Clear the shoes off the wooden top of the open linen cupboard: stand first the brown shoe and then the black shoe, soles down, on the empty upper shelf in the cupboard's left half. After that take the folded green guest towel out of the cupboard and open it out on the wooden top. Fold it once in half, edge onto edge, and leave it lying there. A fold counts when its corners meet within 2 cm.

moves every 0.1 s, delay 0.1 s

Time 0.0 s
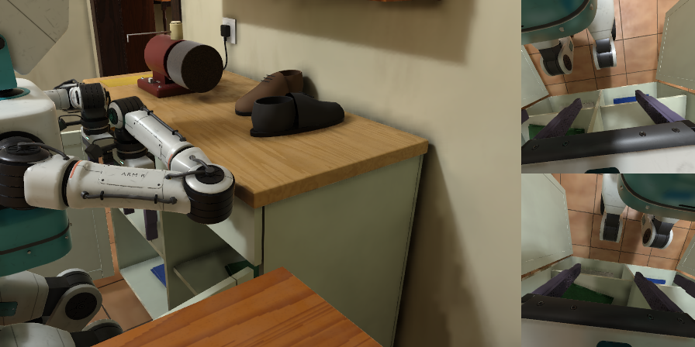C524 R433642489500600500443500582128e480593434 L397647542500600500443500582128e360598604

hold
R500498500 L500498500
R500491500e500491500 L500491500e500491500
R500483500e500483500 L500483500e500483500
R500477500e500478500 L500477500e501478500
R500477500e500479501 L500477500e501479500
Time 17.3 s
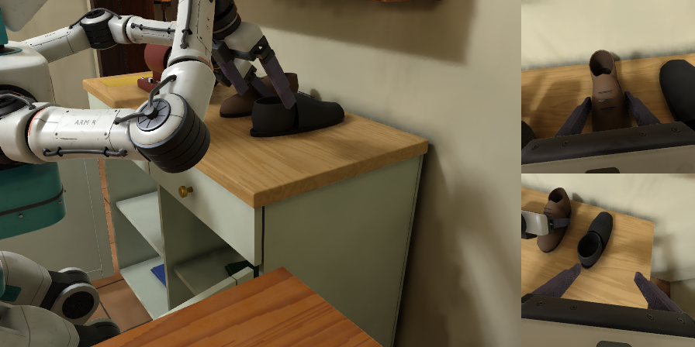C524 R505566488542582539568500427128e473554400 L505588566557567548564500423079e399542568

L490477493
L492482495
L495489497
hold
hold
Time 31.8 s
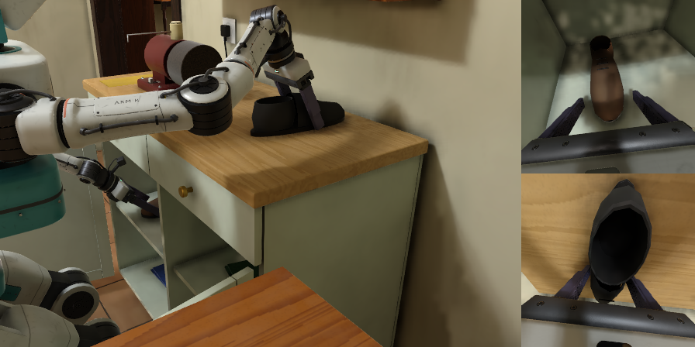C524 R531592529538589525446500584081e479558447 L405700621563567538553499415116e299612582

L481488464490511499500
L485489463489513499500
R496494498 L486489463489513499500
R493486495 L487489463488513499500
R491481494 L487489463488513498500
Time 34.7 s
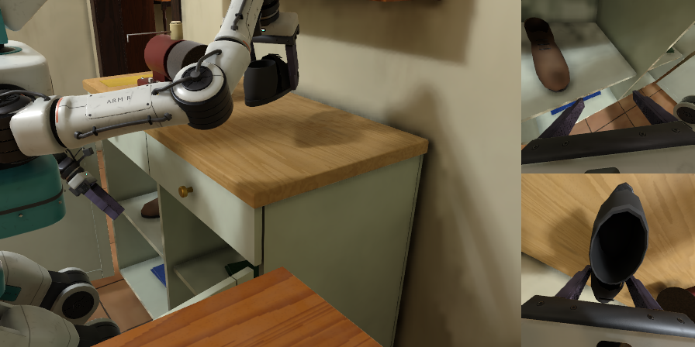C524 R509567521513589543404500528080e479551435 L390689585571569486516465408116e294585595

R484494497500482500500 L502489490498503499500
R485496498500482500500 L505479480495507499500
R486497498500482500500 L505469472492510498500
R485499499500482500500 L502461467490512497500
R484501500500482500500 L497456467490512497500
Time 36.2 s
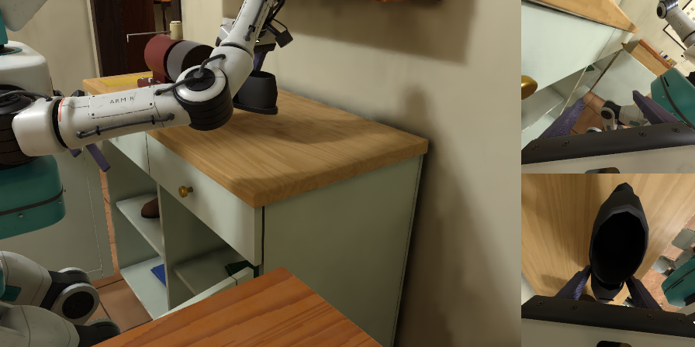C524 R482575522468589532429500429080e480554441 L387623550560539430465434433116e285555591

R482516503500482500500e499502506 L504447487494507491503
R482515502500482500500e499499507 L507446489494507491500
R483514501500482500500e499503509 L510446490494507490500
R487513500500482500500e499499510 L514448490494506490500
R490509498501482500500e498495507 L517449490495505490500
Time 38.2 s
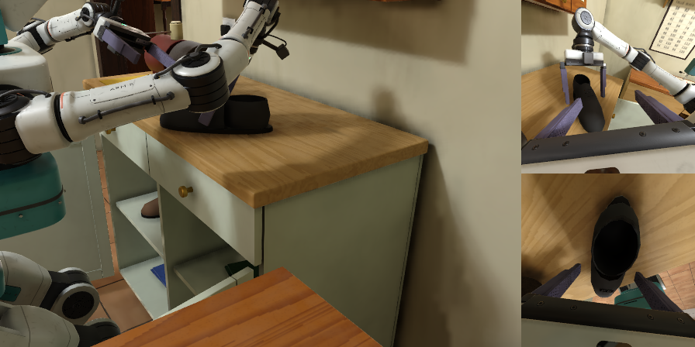C524 R476580521458591507483500402128e475542452 L447559525570539440450468420126e342549608

R521463482501501493500e490470491 L516514499514490507500
R521472470503501490500e496475471 L515514499514490506500
R521482460504501488500e500484453 L514515499514489505500
R520491454504502489500e501493446 L512515499514489505500
R520498453503501491500 L511515499513489504500
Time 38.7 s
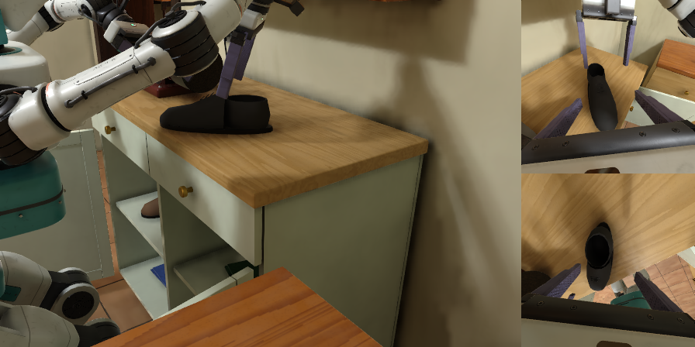C524 R487565506475596512482508402128e473531433 L456567524573560468470486406126e356532599

R519502452502501492500 L509512500511491503500
R518505453502501493500 L506509500508493502500
R517506456502500494500 L503505500504496501500
R515506461502500495500
R511504471501500497500e494506476
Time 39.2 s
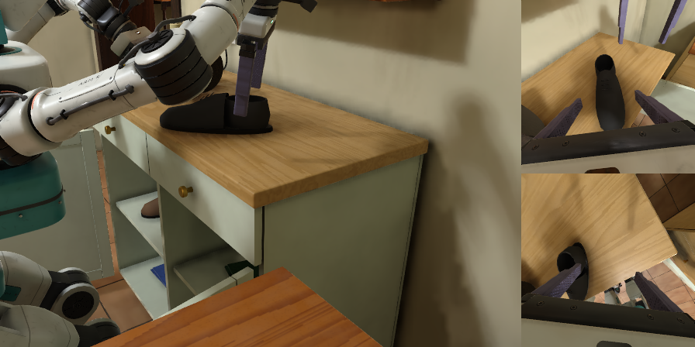C524 R498567480488598518482516403128e472538409 L459571524573567487482500402126e363525592

R507502481500500498500 L500500500500500500500
R504501491
hold
hold
hold
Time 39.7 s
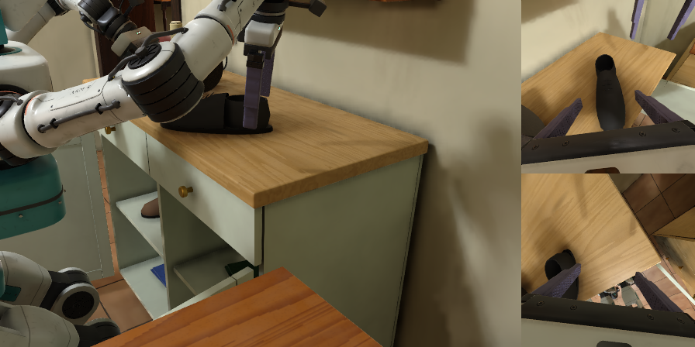C524 R501568473491598519482517403128e471538406 L459571524573567487482500402126e363525592

hold
L508511499
L517522498500500500492e516506495
L522529497e521509493
L523530496500500500489e523513494
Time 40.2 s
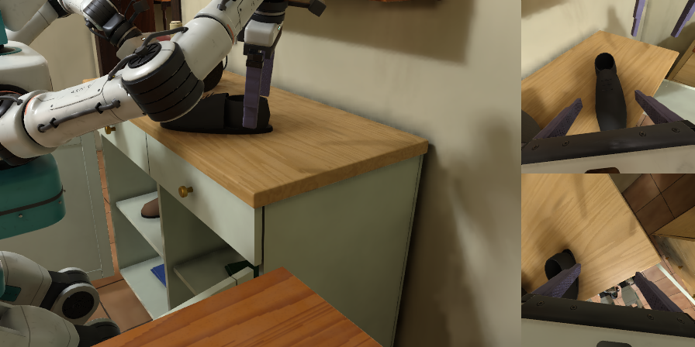C524 R501568473491598519482517403128e471538406 L464578524573567487482500402126e369527591

L520526496e520512494
L516520497500500500497
L513515498
L511512499500500499460
L506507499501500499460
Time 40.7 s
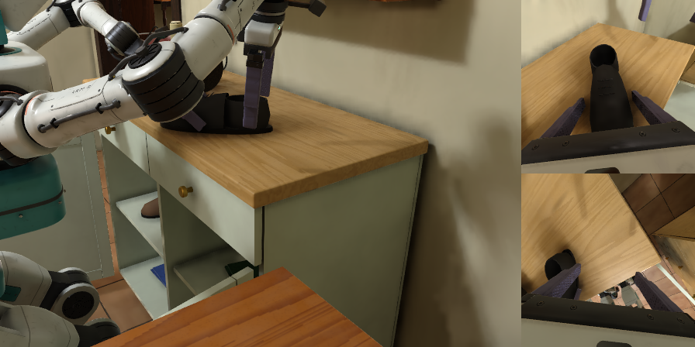C524 R500568473491598519482517403128e471538406 L474590522573567487483500402102e378533588

L502502501501500500463
hold
hold
L500502500
hold
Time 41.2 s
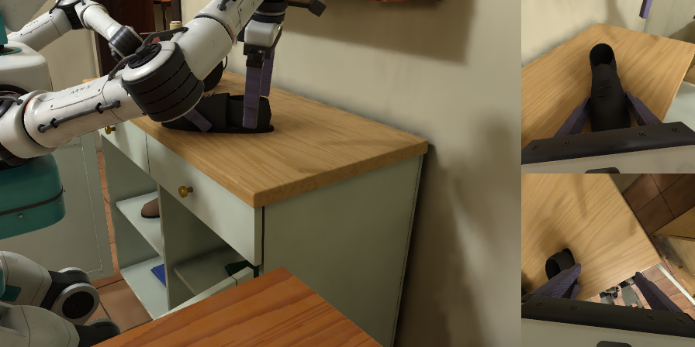C524 R500568473491598519482517403128e471538406 L475591522573567487482500402080e378533588

hold
L499501500
L496495501
L493488502
L492480503
L492478503
L493482502
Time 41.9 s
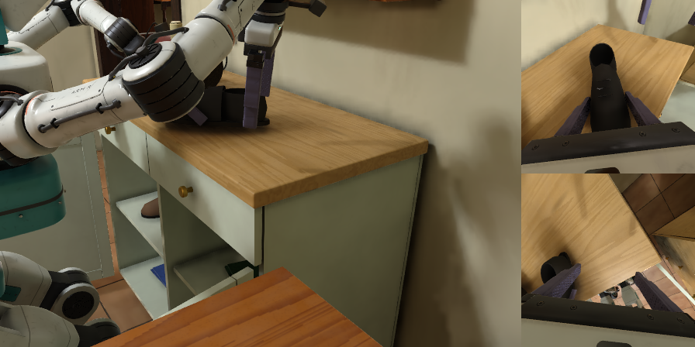C524 R500568473491598519482517403128e471538406 L471584523573567487482501402080e374530589

L495487501
L497493500
L499497500
hold
hold
L488496504499503500500e486499509
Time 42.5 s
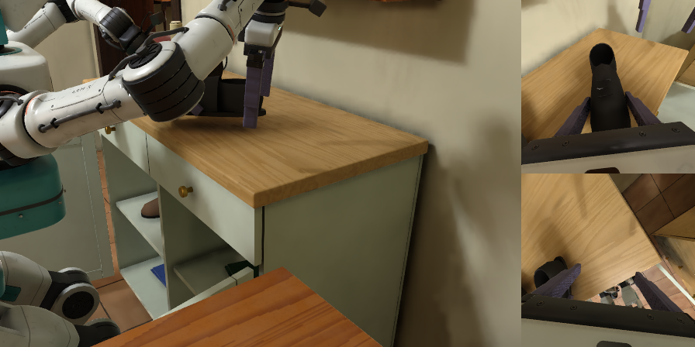C524 R500568473491598519482517403128e471538406 L470581523573567487482500402080e373529589

L475493509499508500500e472502518
L466489512500512499500e462507524
L462489512500514500500e457512525
L459489512500516500500e455517523
R498501500501500500500 L457491513500518500500
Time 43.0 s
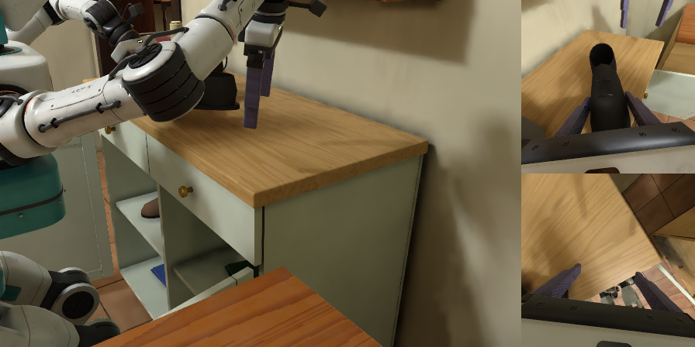C524 R501568473491598519482517403128e471538406 L452576529568567471460500408080e352534601

R491507501506499500500 L454493513500518500500
R481514500512497500500 L452496514500518500500
R472518496515494501500 L451500516500517500500
R465520493516493502500 L451504518500516500500
R461523487515492503500 L451508519500515501500
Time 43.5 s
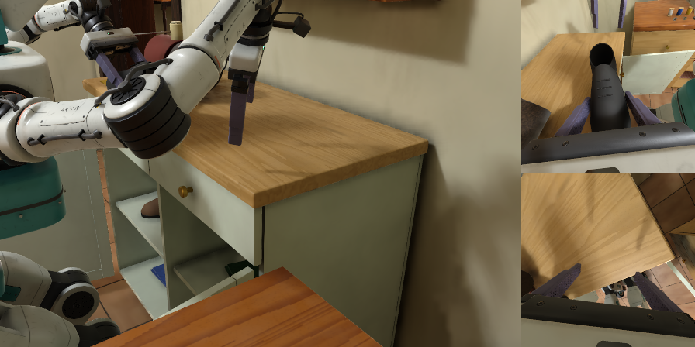C524 R489576472488592538489537408128e465550389 L426576538556567450433501426080e325550608

R460525482512492504500 L452511519500513501500
R462527480510492504500 L453514520499511500500
R465530479508492504500 L454517521499510500500
R468534479507492503500 L456521520500509501500
R472538480506493502496e462523477 L458525519500507501500
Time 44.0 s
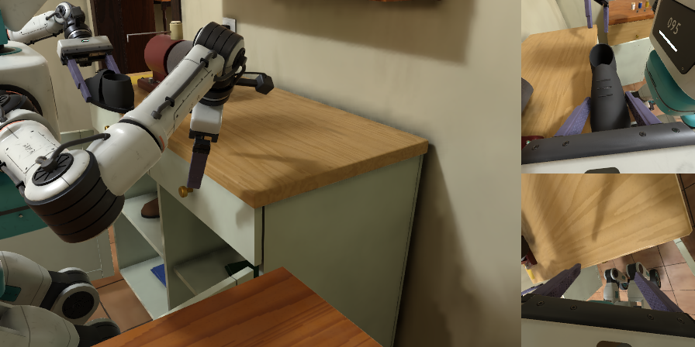C524 R469592461476582552499554416128e446565369 L400584549544566440419501441080e300561602

R475541482504495501500 L460529519500505501500
R479543485503497500491 L464532519500504501500
R482546487502498500500 L468537517
R484548489501498499495e471510491 L473541515500499501500e473508475
R487549493499499498500e477507493 L478544512500497500500
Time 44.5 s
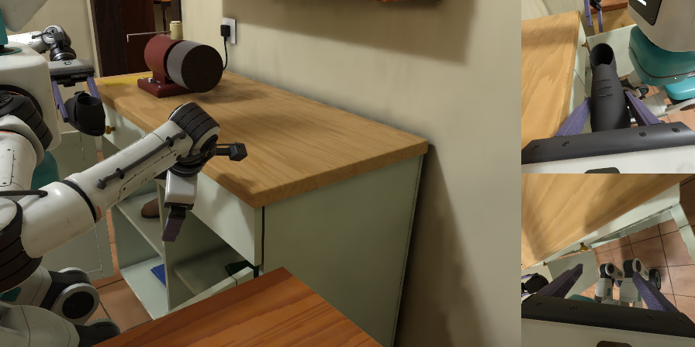C524 R457617453472578556505559419114e426574360 L382604559541566438417500445080e280566588

R489549496499499497495e484502496 L484547510500496500500
R492551499497498497500e496497498 L491549507500494501500
R495551502496498496495e506497501 L497550506500493501500
R497551506495498494500 L504550505500492501500
R500551508494497492494 L509549504500491500500
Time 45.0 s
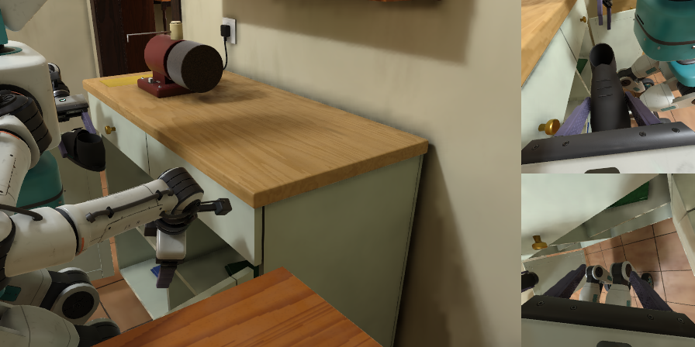C524 R453645454476583551511554417104e427573360 L378632562548566443424499436080e276566583

R503551508493497490500e539483514 L513548504501489500500
R505551507493497489493e545483519 L516548505501488500500
R507551507494496487500e545493524 L519547505500486500500
R511550507495495484494 L521546506500485501500
R514545507496495483500 L522543507501484501500
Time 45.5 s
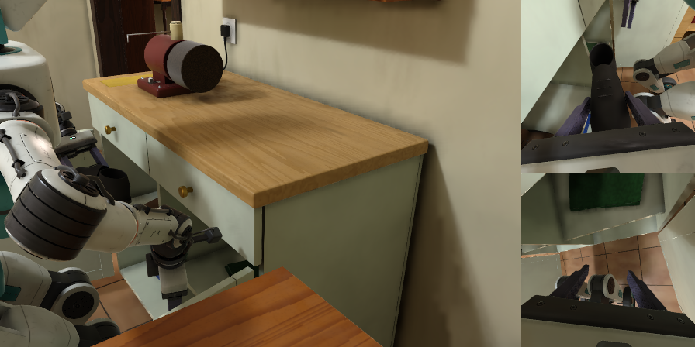C524 R456674458493592539529539413085e450568372 L387659565560567456441500419080e288567594

R518539506497495483495e527514525 L524539507501482501500
R522531506498496482500e519518521 L525536508501482502500
R525524506498497482500 L526535509501482502500
R528517508498499481500 L528532510500482500500
R530512510498501481500 L531529511499482499500
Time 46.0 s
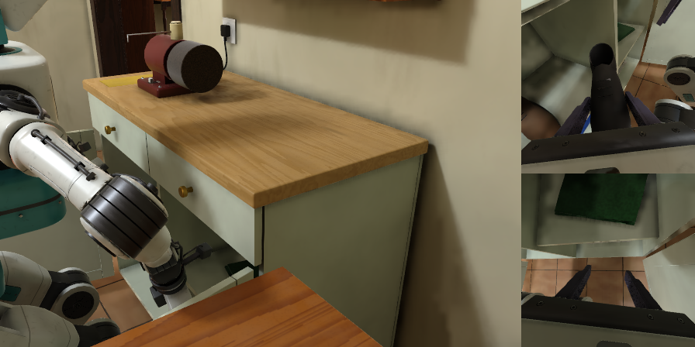C524 R468691462520592535545523414080e461578384 L400681570569569480472501404080e306579603

R530507512499503482500 L532526512499482498500
R530503512499503482500 L532524513500482498500
R529500512498504482500 L532521515500482498500
R527499511499504483500 L533519517500482498500
R521498509499504485500 L534516519500483498500
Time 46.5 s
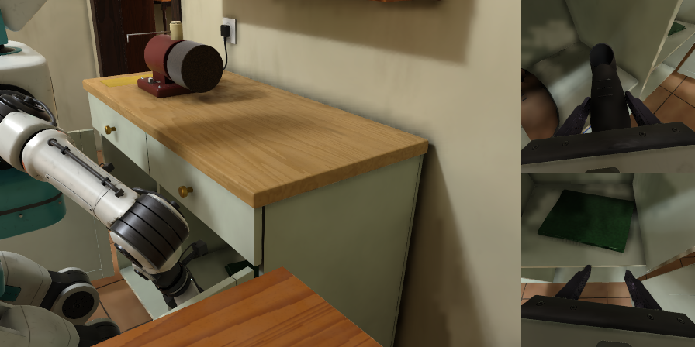C524 R483693468551580530545505411080e465589394 L418695578574567505507501400080e322597602

R516498507499503488500 L534513520500483499500
R509499504500502494500 L535509523500482499500
L536507524500482499500
L536504525500483499500
L535503525500483500500
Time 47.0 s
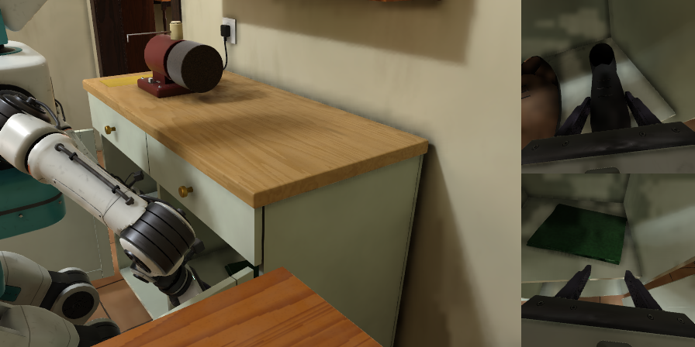C524 R488692470561574528542500409080e466593397 L437701591569566530540500408080e340607597

L532504523500484500500
L528506519500487500500
L516510512500492500500
L505511504
L499508500
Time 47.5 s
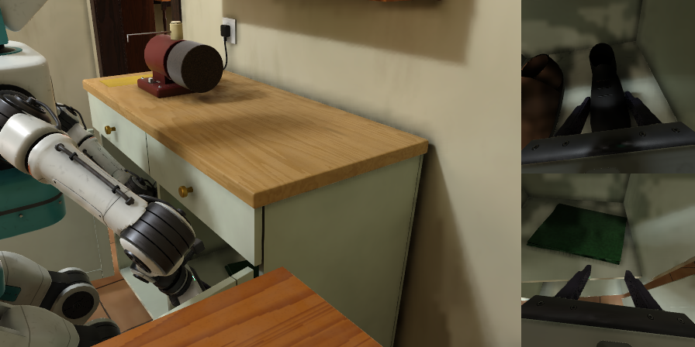C524 R488692470561574528542500409080e466593397 L449706599561567543558500418080e353613590

hold
hold
L500501500500501500536
hold
hold
hold
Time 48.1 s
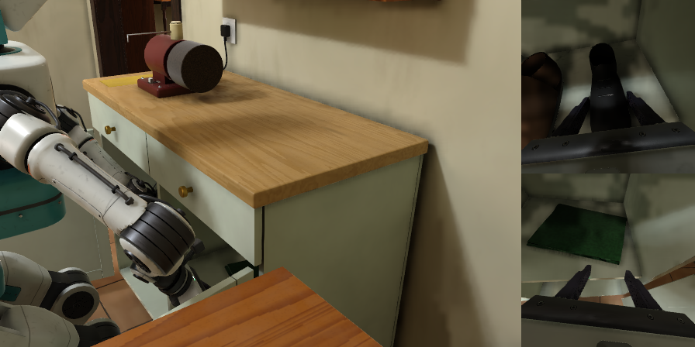C524 R488692470561574528542500409080e466593397 L449707600561567543557501418110e353613590

hold
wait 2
L498500498
L489497492
L479494486
L471492481
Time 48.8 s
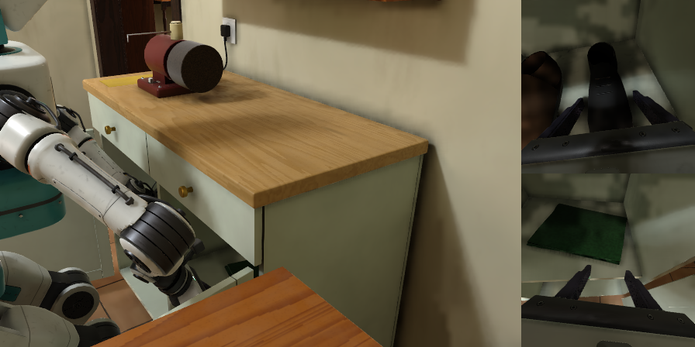C524 R488692470561574528542500409080e466593397 L445706597561567542557500418116e349613591

L467491478
L466491476
L466492474499499501500
L467495468499500503500e488500501
L470497462499501505500
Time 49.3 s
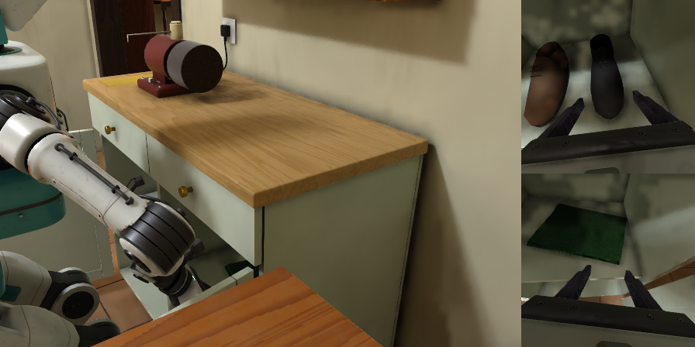C524 R488692470561574528542500409080e466593397 L427701583560568542557500418116e338612593

L474499457499501507500
L479501453498501509500
L488501449498501509500
L496501448498501509500
L505501449498501508500
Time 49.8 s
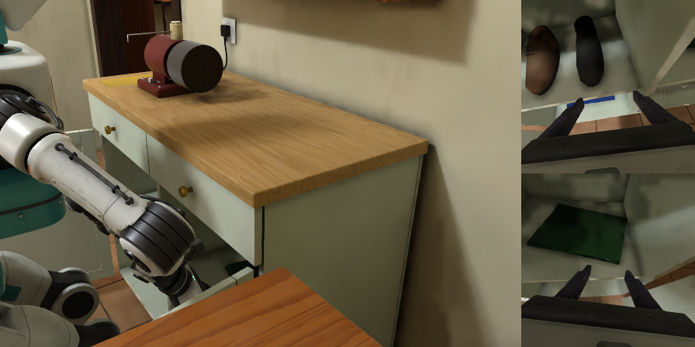C524 R488692470561574528542500409080e466593397 L416701558550577539555506417116e343620586

L513501451498501507492
L520501453498501506500
L525501455498502505485
L529501457498502504500
L533501461498502503493
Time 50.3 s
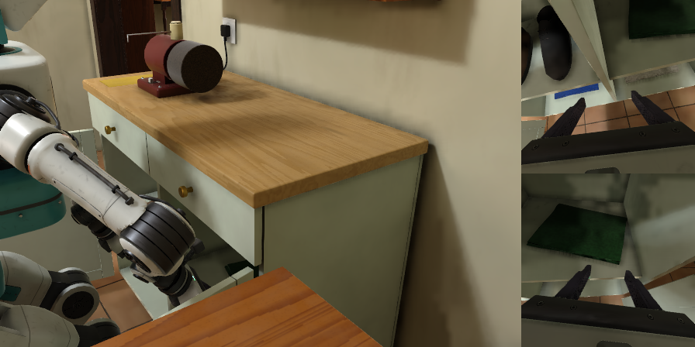C524 R488692470561574528542500409080e466593397 L426701531541584535552510415101e362628568

L539500470499502501500
R501501500 L546499480499503499491
R507506499500502500500 L550498493499504496500
R513511498500504500500 L552498505500505493495
R516513498500505500500 L552497515501505490500
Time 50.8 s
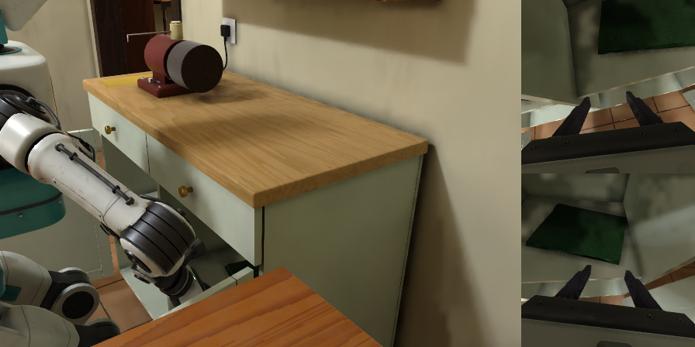C524 R490694470561574527540500408080e466594399 L451701520544584532547508412080e376625556

R517512499500504500500 L550496521502504487500
R518509502500503500500 L546496524502504486500
R518506506500502500500 L540496523502504486500
R515503509 L530497519502503488500
R512500508e505499510 L519498513502502491500
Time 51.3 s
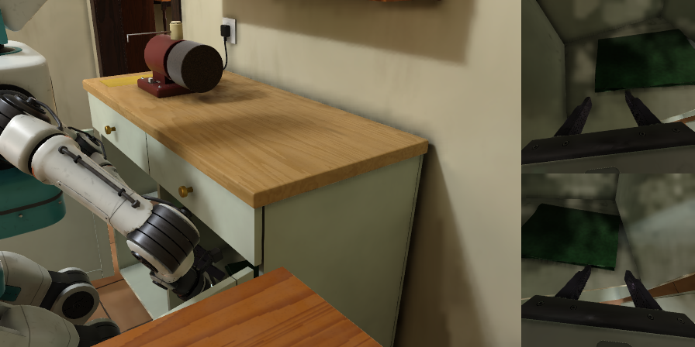C524 R499699472563574523534500406080e467597403 L475699532564570531542502409080e380623556

R506499504 L510499507501501495500
R502500501
hold
hold
hold
hold
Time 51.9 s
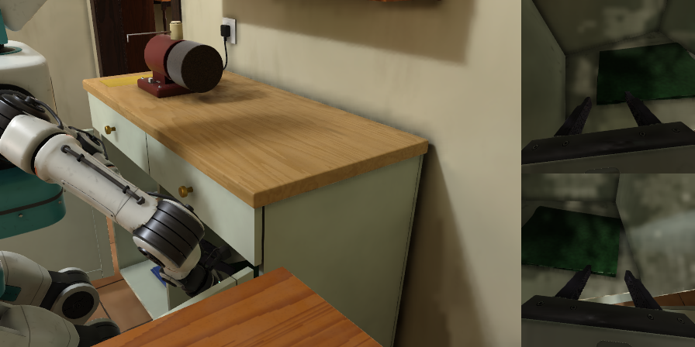C524 R502699473563574523534500406080e468596405 L479699534569566531541500409080e380623556

R508504505 L507503505
R515507510 L515507510
R516510511 L516510511
R512511508 L512511509
R507511505 L507511505
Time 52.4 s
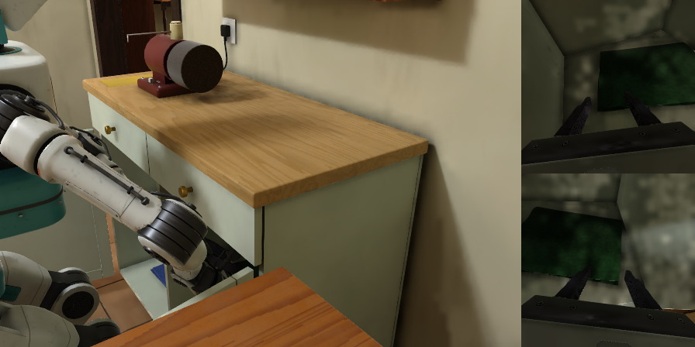C524 R508703477563574523534500406080e469599410 L485703538568566531541500409080e383622551

R503510502 L503510502
R501506501 L501506501
hold
hold
hold
hold
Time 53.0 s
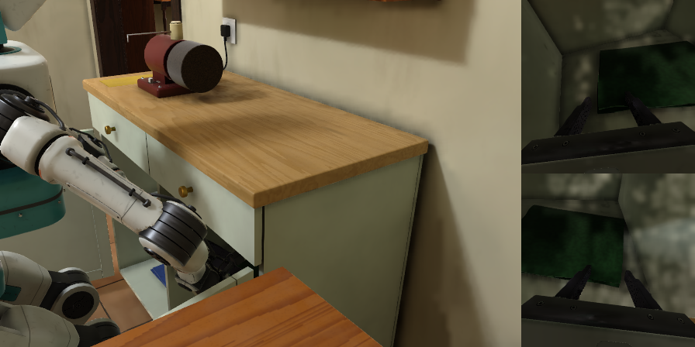C524 R509705478563574524534501406080e469600411 L486705539569565531541500409080e384622549

hold
R500502500499501500490 L499503501500500501490
hold
R500502500499500500500
hold
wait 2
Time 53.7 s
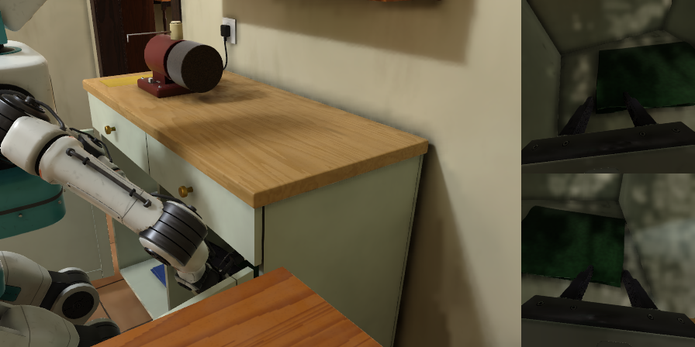C524 R509705479563574524534501406070e469600412 L486705538569565530541499409070e384622549

R500503498499501500490 L499502502501500501490
R499503499 L499502500502501501500
R499502500499500500490 L500503499502501501490
R499502502 L500503498501501501500
R498503503498500500490 L499503499500501501490
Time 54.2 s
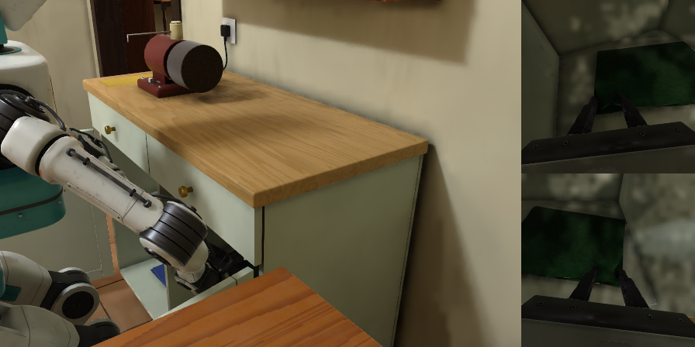C524 R508705480563574524534501406051e469601412 L487705537570565529539500408051e384622549

R498503504 L500503497500502501500
R498503502499501501490 L500503498501502501490
R497502503500500501490 L500503496501502501490
R498503502499500500490 L500504497500502501490
R498504503499500500490 L500504496500502501490
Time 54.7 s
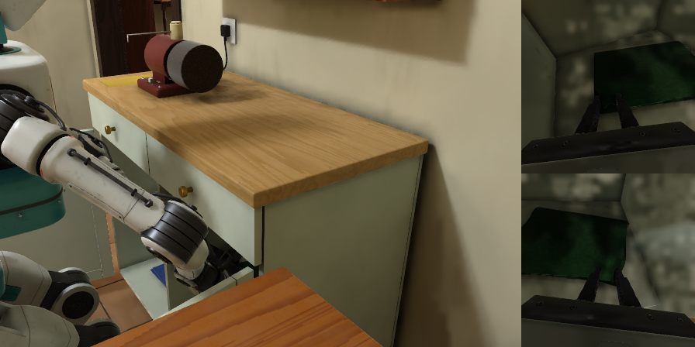C524 R508705482564574523534500406028e469601414 L488704535571565527535500406028e384621549

R497505504499500501490 L499506496500502501490
R497504504499500501490 L499505495499502501490
R499501504500500500491 L498506494499502502490
R499501504500500501492 L499507494500503502490
R498501504500500501495 L498507495500503502493
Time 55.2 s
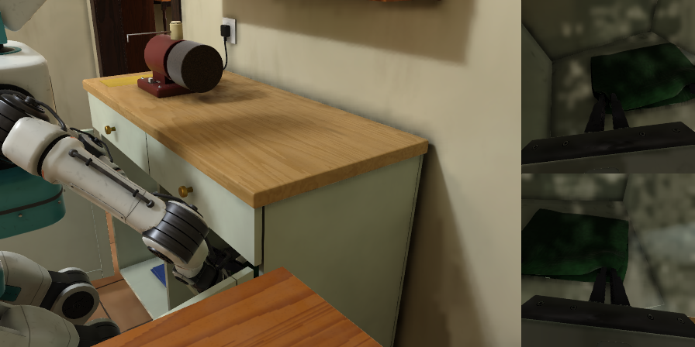C524 R507706484563574523534500406009e469602416 L489704534572564525532501405014e385621548

R498501504 L498507494499502502493
R499502503 L499506496499502501500
hold
hold
L498506498499500502500
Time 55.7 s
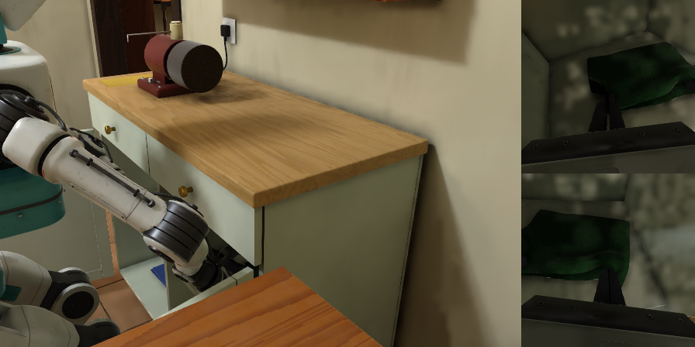C524 R506706485563574523534500406001e469602417 L489704532573564523530501405006e385621548

R498499500 L497502497
R495493499 L494497494
R493488498500500500500 L492491493e499497513
R493485497 L493486494
R493486496 L494486494
